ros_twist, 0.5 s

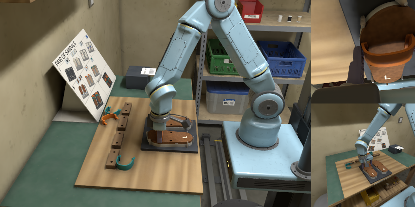R 442 135 59, 0 -2 -100, 1 -100 2, 65. Camera 412 987 718, 5 -86 -52, -100 -6 2

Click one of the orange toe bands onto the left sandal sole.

twist: {linear: {x: 0.000, y: 0.000, z: 0.023}, angular: {x: -0.02, y: 0.00, z: 0.00}}
gripper: {position: 0.072}
